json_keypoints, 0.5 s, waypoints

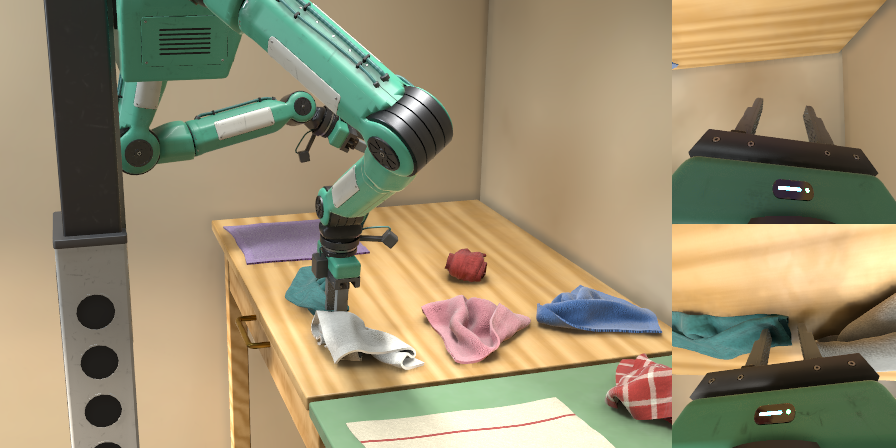R 298 -142 163, -2 13 -99, 5 -99 -14, 40. L 522 324 349, 89 -2 -46, 15 96 23, 60. Base. Camera -136 -1748 846, 25 92 -30, 97 -26 0
{"right": {"points": [299.8, -158.2, 281.9, 296.0, -112.5, 167.1, 299.2, -171.6, 159.0]}, "left": {"points": [415.3, 326.7, 405.0, 527.5, 362.4, 358.6, 515.8, 285.1, 340.4]}, "base": [0.0, 0.0, 0.000]}

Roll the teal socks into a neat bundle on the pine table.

{"right": {"points": [299.5, -157.1, 276.9, 295.7, -111.4, 162.1, 298.9, -170.5, 154.0]}, "left": {"points": [415.4, 326.7, 405.0, 527.6, 362.3, 358.6, 515.9, 285.0, 340.4]}, "base": [0.1, 0.0, 0.000]}
